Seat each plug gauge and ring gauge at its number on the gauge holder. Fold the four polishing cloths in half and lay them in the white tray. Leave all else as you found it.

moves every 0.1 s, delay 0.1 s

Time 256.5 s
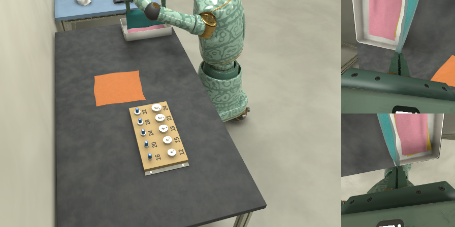C546 R488726692501600499473501596003e486693761 L435724676500600500527500404002e475695623

hold
hold
hold
hold
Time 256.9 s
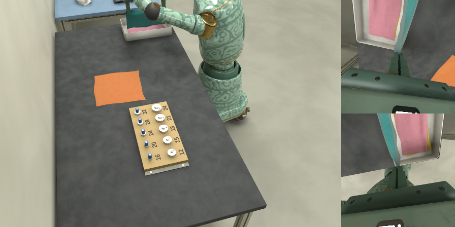C546 R488726692501600500473501596003e486693761 L435724676500600500527500404002e475695623

hold
hold
hold
hold
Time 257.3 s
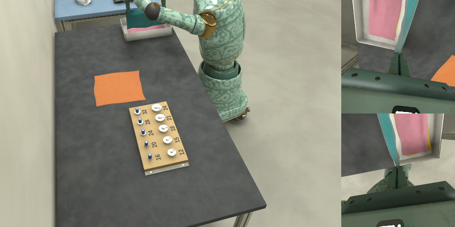C546 R488726692501600500473501596003e486693761 L435724676500600500527500404002e475695623

hold
hold
hold
hold
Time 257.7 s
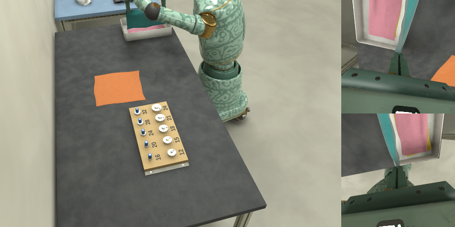C546 R488726692501600500473501596003e486693761 L435724676500600500527500404002e475695623

hold
hold
hold
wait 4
R501501500 L501501500
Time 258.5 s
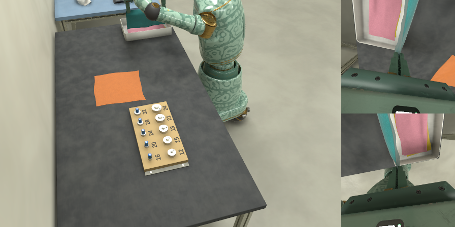C546 R488726692501600500473501596003e486693761 L435724676500600500527500404002e475695623

R501504500 L501504500
R501508500 L502508500
R502512500 L502511501
R503516500 L502515501
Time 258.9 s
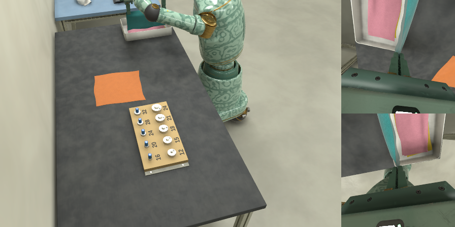C546 R488728692501600499473501596003e486695761 L435727676500600500527500404002e475697622

R503520500 L503520501
R502522500 L503522500
R502522501500501501500 L503522500
R502522502 L502521502
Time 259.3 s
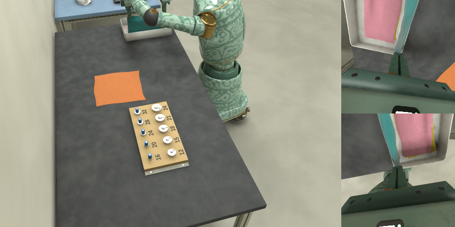C546 R489737692501600500473501596003e484700761 L436735677500600500527500404002e474702620

R502521504 L501521505
R499520509 L500520509
R497518513 L498518513
R497517515 L497516516
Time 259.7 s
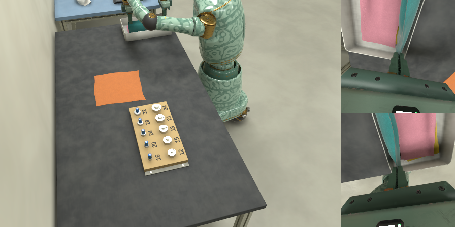C546 R488746694500600499473501596003e482707764 L435744679500600500527500404002e472709620

R496516516 L496516517
R496515516 L496516516
R496515516501500500500 L496516516
R496516516 L497516516
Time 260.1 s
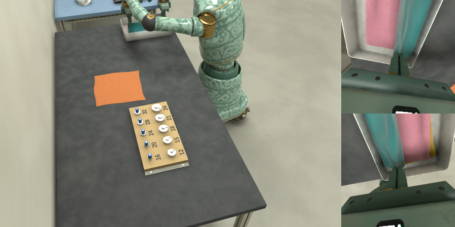C546 R487753701500600499473501596003e483712771 L434751686500600500527500404002e471713626

R496516516 L496515516
R496514518 L496514517501501501500
R495513519 L495513518
R495510519e506512520 L495511519
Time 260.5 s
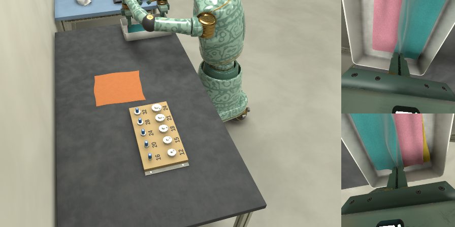C546 R485759708500600500473500596003e484716778 L432758693500600501526501404002e470718632

R495509520e507509519 L495508521
R494507521 L495507521
R495506520 L495506520
R496506517 L496506517
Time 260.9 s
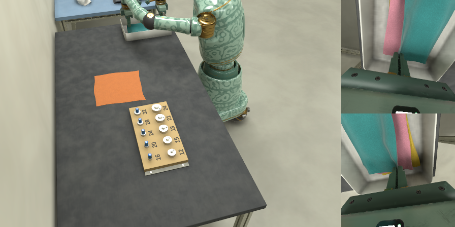C546 R482763717500600500473500596003e488719787 L429762702500600501526501403002e470721642

R497505514 L497504513
R498503509 L498503509
R499501505 L499501506
hold
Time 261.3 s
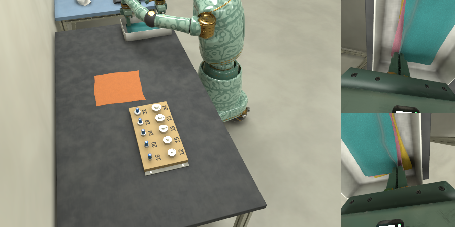C546 R481765722500600500473500596003e491720793 L428764707500600501526501403002e472721650

R500499501
hold
hold
R501500500500500500516 L500499500500500500515
hold
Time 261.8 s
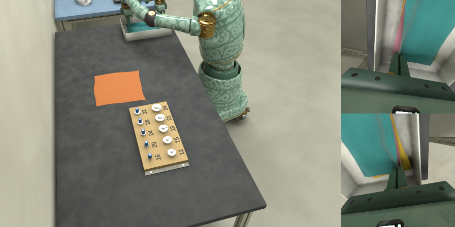C546 R481765722500600500473500596003e491720793 L428764707500600501526501403002e472722651

hold
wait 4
R500498501 L500499501
R499497503 L500497503
R499494506 L499494507
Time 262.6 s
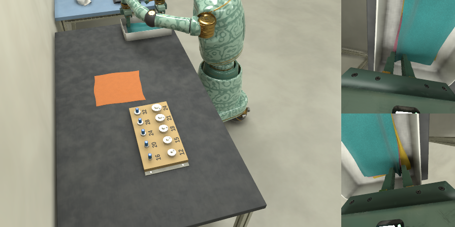C546 R481765722500600500473500596019e491720793 L428764707500600501526501403017e472721651

R499491508 L498490508
R500485506 L499485505
R500480501 L501480502
R501477497 L501477498
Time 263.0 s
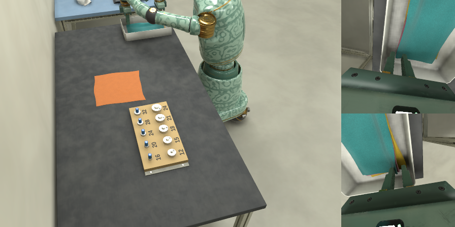C546 R480762725500600500473500596019e493718795 L427760710500600501526501403017e474719656

R502478496 L502477496
R503479492 L503479492
R505481487 L504482487
R505483484 L505483484
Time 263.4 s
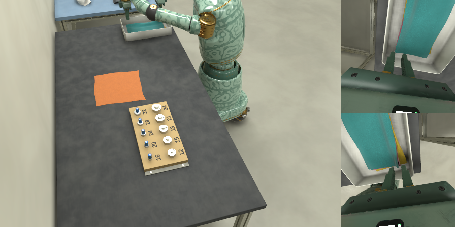C546 R481753723500600500473500596019e492712793 L428751709500600501526501403017e474714655

R505484484 L505483484
R505484485 L505483485
R506484485 L505484485
R505486487 L505486487
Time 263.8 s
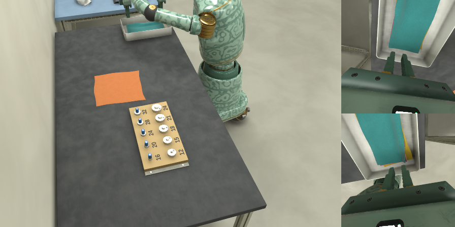C546 R482746717500600500473500596019e489707787 L429744702500600501526501403017e472710647

R504489490 L504489489
R503492493 L503492493
R502495495 L501495496
L501497498
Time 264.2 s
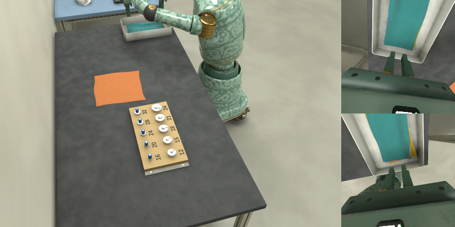C546 R484741712500600500473500596019e488704782 L431739697500600501526501403017e472707642

L501499499
hold
hold
R499500501500499500532 L499500499500498500532
R496500502500497500500 L498500497500497500500
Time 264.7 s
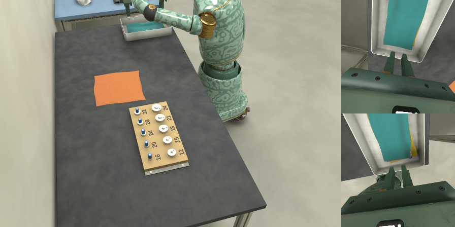C546 R484741712500600500473500596019e488704782 L431739697500600501526501403017e472707641

R492500503500495500500 L496500493500494500500
R489501505500492500500 L494500489500492500500
R484501506500489500500 L491501486500489500500
R480502507500486501500 L490502484500486500500
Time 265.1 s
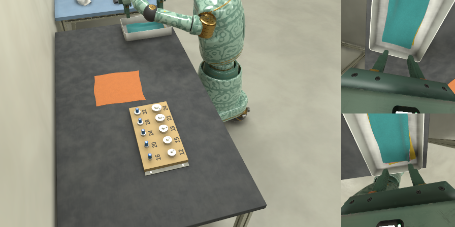C546 R481741713500600500467500594051e489703783 L429739694500600501534501406049e472707640

R477502508500485501500 L490502483499485500500
R476502508500485500500 L490502482499485500500
R476502507500485500500 L491502483500485501500
R475502507500485501500 L491502483500485501500
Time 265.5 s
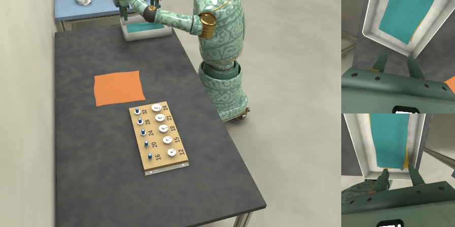C546 R471742716501600500448500585051e490702785 L424740688500600500552500415049e472707637

R474502506500485501500 L492502484500485500500
R474502506500485501500 L493502485500485500500
R473502506500485501500 L493503485500485500500
R472501505500485500500 L494502485500485500500
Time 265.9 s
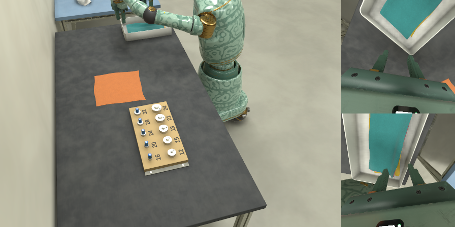C546 R460744719500600500430500572051e490701784 L420742681499600500570501428049e472707633

R472501504500485500500 L494502486500485500500
R471502503500484501500 L495502486500485500500
R471503502500484501500 L495502487500485500500
R470502502500485501500 L496502488500485500500
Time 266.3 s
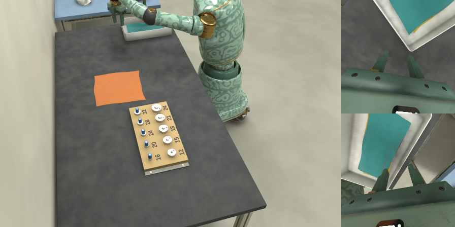C546 R448745721501600500416501554051e489700780 L418743675500600501584501446049e472707630

R470502502500485501500 L496502489499484500500
R470502501500485501500 L497502489499484500500
R470502500500485501500 L497501491500485501500
R471502499500485501500 L497501491500486501500
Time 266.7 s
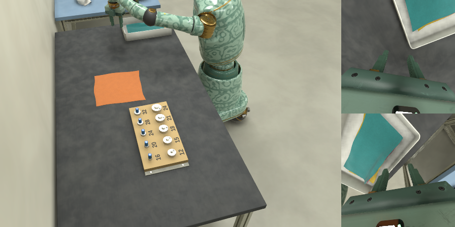C546 R435746722500600500406500535051e486699773 L416744670500600500594500466049e472706627

R475502498500488500500 L498501493500488500500
R480501499500490500500 L499501495500491500500
R487500499500493501500 L499501497500494500500
R492500499500496501500 L500500498500496500500
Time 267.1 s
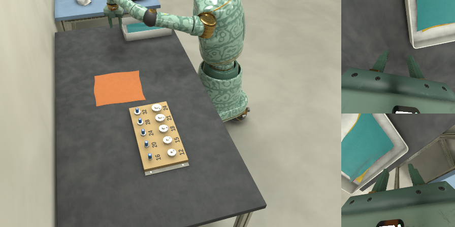C546 R424747722501600500401501517051e484700763 L414745667499600500599501483049e472706626

L501499499500498500500
hold
L501499500
hold
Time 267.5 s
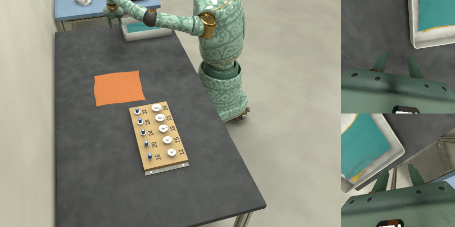C546 R422747722500600500401500513051e483700760 L414745666499600500599501487049e472706625

hold
hold
B500503502
B501510506
B501522513
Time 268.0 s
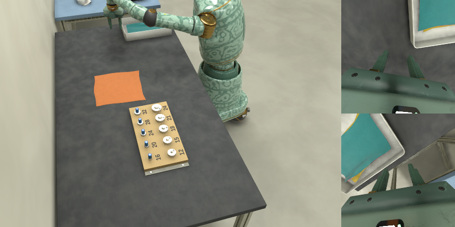C546 R422747721500600500401500513051e483700760 L414745666499600500599501487049e472706625

B502534520
B502544527
B502553532
B502560537
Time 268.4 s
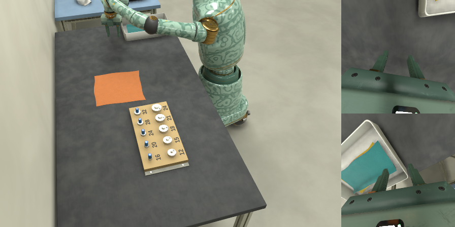C546 R418747695500600500400500507051e478700741 L414745639499600500600501494049e474706606

R501499498 B502565539
B502569542
B502568541
B502567541
